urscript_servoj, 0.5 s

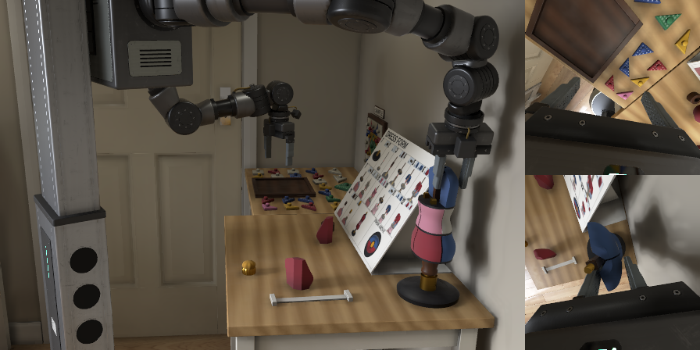R joints 92 70 -111 72 -63 19 35, 488 -600 255, 14 22 -97, 86 -51 1, 41. L joints 28 -7 -12 78 -1 -107 15, 571 134 141, 0 0 -100, 0 -100 0, 110. Torso joints 880. Base. Camera -397 -1294 556, 52 81 -26, 84 -53 1
servoj([1.6100, 1.2301, -1.9380, 1.2564, -1.1028, 0.3262, 0.6110]) # right
rq_move(160) # right
servoj([0.4931, -0.1218, -0.2040, 1.3599, -0.0251, -1.8659, 0.2607]) # left
rq_move(0) # left
set_torso([0.880])
set_base([0.000, 0.000, 0.0000])

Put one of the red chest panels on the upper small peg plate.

servoj([1.7230, 1.2776, -1.8841, 1.4431, -1.2226, 0.2113, 0.6058]) # right
rq_move(93) # right
servoj([0.4954, -0.1221, -0.2028, 1.3547, -0.0252, -1.8638, 0.2598]) # left
set_base([0.000, 0.000, -0.0004])
